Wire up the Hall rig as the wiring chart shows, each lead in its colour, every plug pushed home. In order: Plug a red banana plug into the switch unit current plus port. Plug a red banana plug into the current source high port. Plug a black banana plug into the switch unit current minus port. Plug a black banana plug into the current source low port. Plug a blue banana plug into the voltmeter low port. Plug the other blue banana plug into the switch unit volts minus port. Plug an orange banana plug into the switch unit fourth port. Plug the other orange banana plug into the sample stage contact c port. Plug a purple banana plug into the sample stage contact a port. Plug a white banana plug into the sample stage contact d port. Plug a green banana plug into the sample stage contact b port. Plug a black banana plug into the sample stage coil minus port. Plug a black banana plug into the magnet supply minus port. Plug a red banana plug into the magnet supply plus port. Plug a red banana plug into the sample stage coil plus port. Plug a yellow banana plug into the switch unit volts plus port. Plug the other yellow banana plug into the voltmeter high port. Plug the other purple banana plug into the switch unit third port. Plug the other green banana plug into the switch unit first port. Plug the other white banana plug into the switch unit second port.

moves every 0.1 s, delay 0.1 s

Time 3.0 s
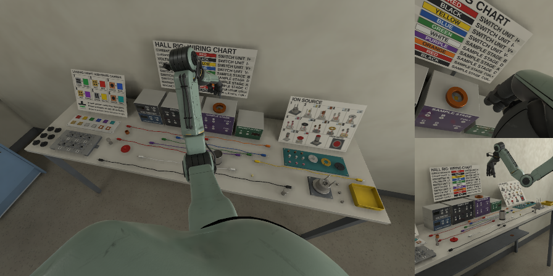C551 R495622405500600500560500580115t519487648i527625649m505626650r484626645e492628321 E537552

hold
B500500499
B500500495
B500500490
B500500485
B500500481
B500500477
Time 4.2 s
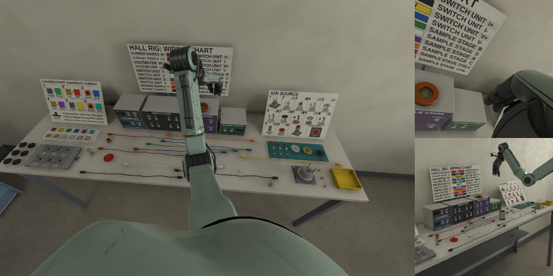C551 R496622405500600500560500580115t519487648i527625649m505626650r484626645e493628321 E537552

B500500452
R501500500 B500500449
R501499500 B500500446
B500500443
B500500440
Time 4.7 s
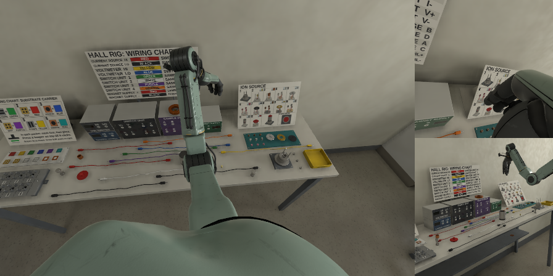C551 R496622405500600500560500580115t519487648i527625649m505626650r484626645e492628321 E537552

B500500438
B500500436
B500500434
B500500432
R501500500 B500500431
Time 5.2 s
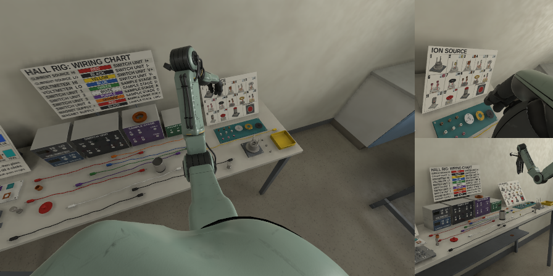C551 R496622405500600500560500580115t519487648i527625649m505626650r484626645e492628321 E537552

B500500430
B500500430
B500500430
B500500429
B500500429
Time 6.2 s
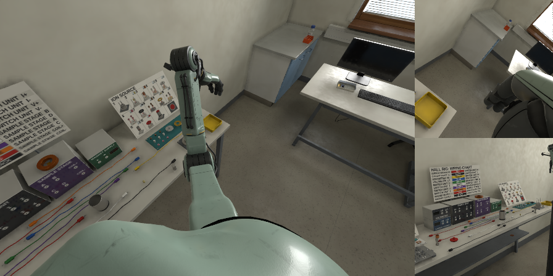C552 R496622405500600500560500580115t519487648i527625649m505626650r484626645e492628321 E537552

B500500438
B500500441
B500500444
R499500499 B500500446
B500500449
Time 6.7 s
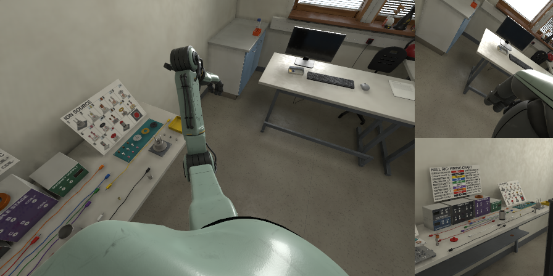C551 R496622405500600500560500580115t519487648i527625649m505626650r484626645e492628321 E537552

B500500453
B500500457
B500500461
B500500465
R499500500 B500500469
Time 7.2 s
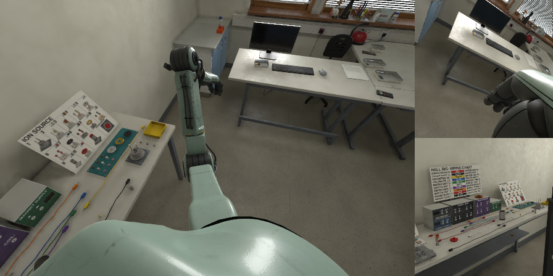C551 R496622405500600500560500580115t519487648i527625649m505626650r484626645e492628321 E537552

B500500473
B500500478
B500500482
R499499500 B500500487
B500500492
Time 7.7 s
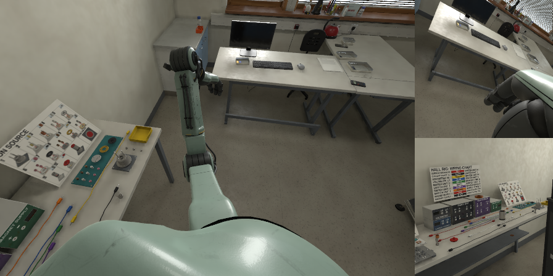C551 R496622405500600500560500580115t519487648i527625649m505626650r484626645e492628321 E537552

R499500500 B500500496
B498500500
B494500503
B488500506
B482500508
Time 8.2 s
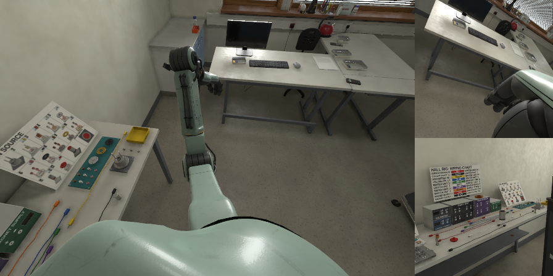C552 R495622405500600500560500580115t519487648i527625649m505626650r484626645e491628320 E537552

B477500510
B472500512
B467500514
B463499515
B458499517
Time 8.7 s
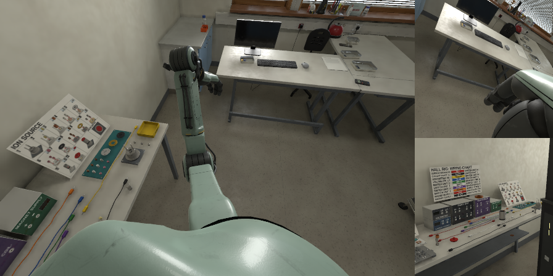C552 R495622405500600500560500580115t519487648i527625649m505626650r484626645e491628321 E537552

B454499518
B450499519
R499499498 B447499521
B444499522
B441499524
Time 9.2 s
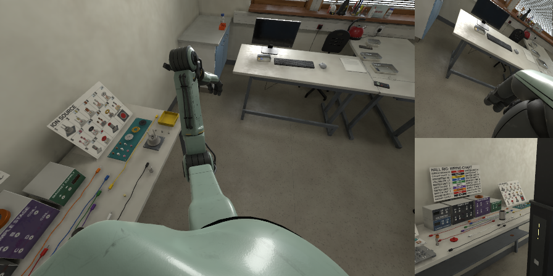C552 R495622405500600500560500580115t519487648i527625649m505626650r484626645e491628321 E537552

B439499524
B437498525
B436498526
B435498525
B434498525
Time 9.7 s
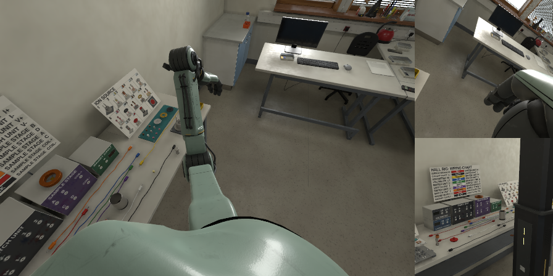C552 R495622405500600500560500580115t519487648i527625649m505626650r484626645e491628321 E537552

B434498526
B435498525
R500500500 B436499524
B438499524
B440498525
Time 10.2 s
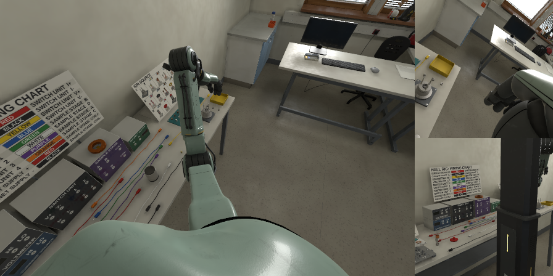C551 R495622405500600500560500580115t519487648i527625649m505626650r484626645e492628321 E537552

B442498524
B444499521
B447499519
B451499520
B455499518
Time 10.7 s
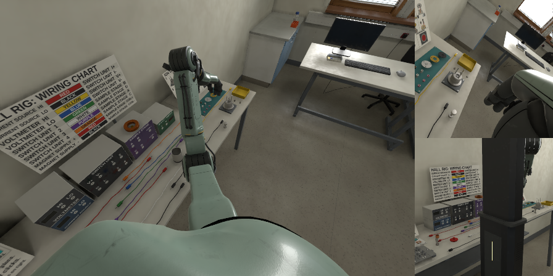C551 R495622405500600500560500580115t519487648i527625649m505626650r484626645e492628321 E537552

R502500501 B459499516
B464499514
B469499512
B474500510
B478500507
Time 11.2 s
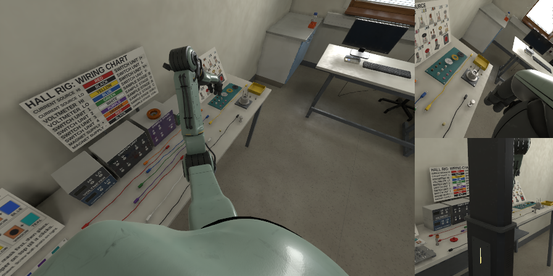C551 R495622405500600500560500580115t519487648i527625649m505626650r484626645e492628321 E537552

B483500507
B489500506
B495500503
hold
hold
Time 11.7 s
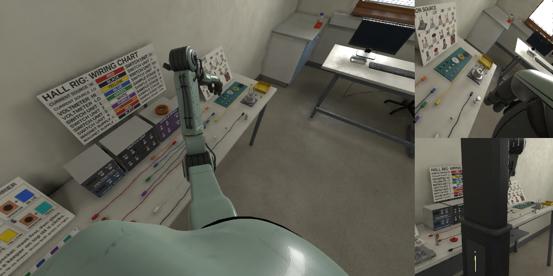C551 R496622405500600500560500580115t519487648i527625649m505626650r484626645e492628322 E537552

hold
hold
hold
E510498
E534493
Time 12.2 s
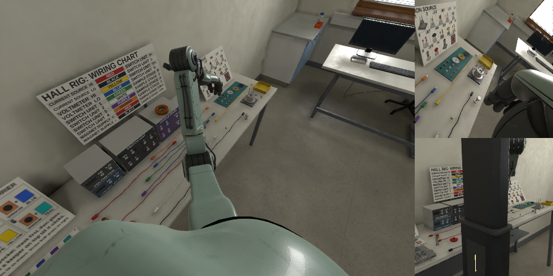C551 R495622405500600500560500580115t519487648i527625649m505626650r484626645e492628321 E537552

E567487
E599481
E621476
R500500499 E628475
E619477
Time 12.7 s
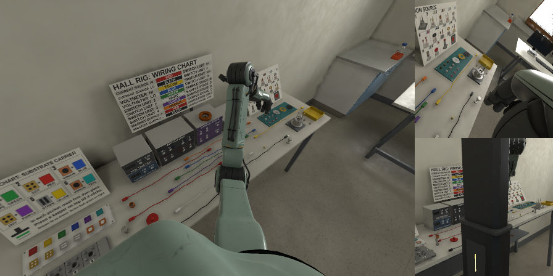C547 R558623393500600500585500553115t519487648i527625649m505626650r484626645e524629317 E558547

R501500500 E594482
E559488
hold
hold
hold
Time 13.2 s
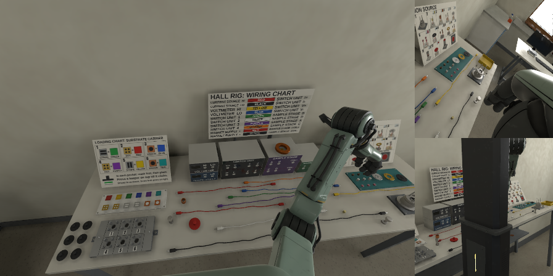C542 R626625347500600500600500508115t519487648i527625649m505626650r484626645e561631295 E585542

hold
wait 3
Ri499500500m500494500r500499500
Ri496500500m500466495r500479501
Ri494500500m501437471r500444487
Ri494500499m502442450r502428452
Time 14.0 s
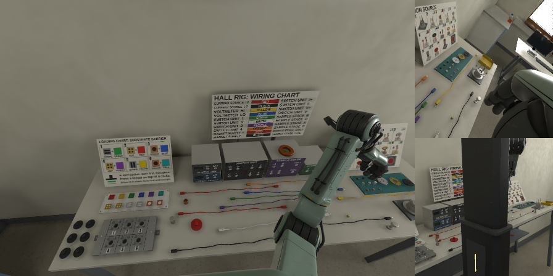C542 R627625346500600500600500507112t519487648i526625649m505612649r484619646e561631294 E586542

Rm503468450r503452441
Rm502490471r502483457
hold
Rm500499497r500499493
Rr500500495
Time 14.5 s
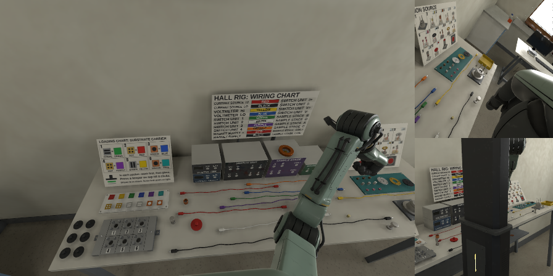C542 R627625346500600500600500507080t520487648i520620650m508552591r486548585e561631294 E586542

R500504499e500504500
R500511499e500512500
R500519500e500519500
R500525500e499523499
R500527500e498524498
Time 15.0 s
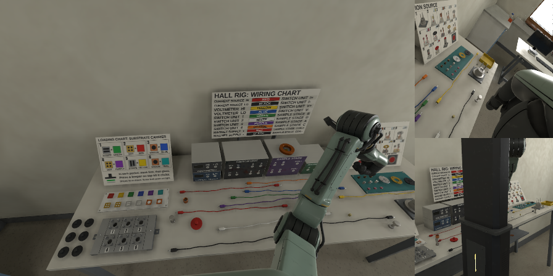C542 R627625346500600500600500507080t519487647i520620650m508552590r486548580e561631294 E586542

R500523500e499522499
R500519500e500520500
R500518500e500519501
R500516500e501518502
R500509500e502512503
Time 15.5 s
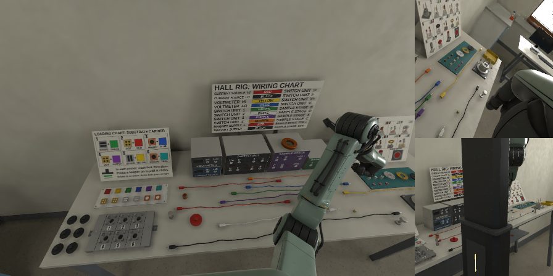C542 R627627346500600500600500507080t519487647i520620650m508552590r486548580e561633293 E586542

hold
hold
hold
hold
R500502501i500501500
